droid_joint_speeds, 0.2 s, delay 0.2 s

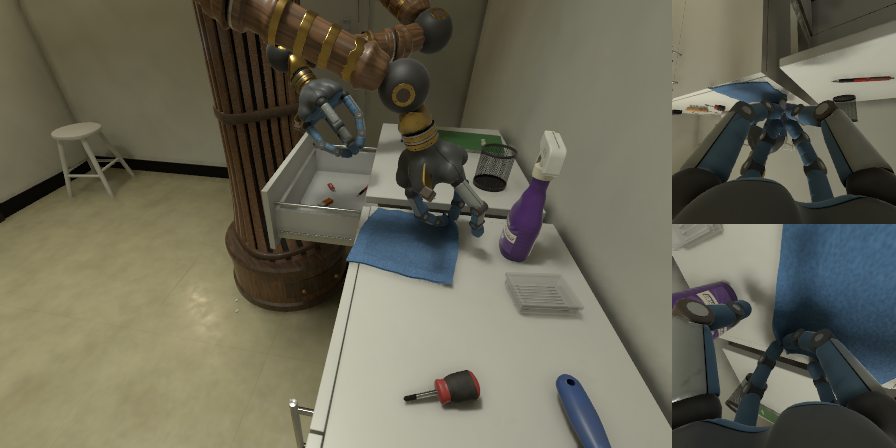R joints 21 84 -114 69 98 -41 -133, 858 -10 839, 23 36 -91, -97 8 -22, 125, tips 0 -72 179, 8 3 174, 0 72 179, -12 -3 176. L joints 11 64 -106 116 16 -115 71, 592 -60 913, 73 22 -64, -64 55 -54, 13, tips 0 17 179, 17 0 179, 0 -16 179, -16 0 179. Torso joints 354. Camera 1188 -504 1223, -67 45 -59, 56 83 -1

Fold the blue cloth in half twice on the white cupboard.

[0.00, 0.00, 0.00, 0.00, 0.00, 0.00, 0.00, 0.53, 0.000, 0.034, 0.000, 0.000, 0.000, 0.000, 0.000, -0.031, 0.000, 0.000, 0.000, 0.000, 0.00, 0.00, 0.00, 0.00, 0.00, 0.00, 0.00, 0.93, 0.000, 0.000, 0.000, 0.000, 0.000, 0.000, 0.000, 0.000, 0.000, 0.000, 0.000, 0.000, 0.000]
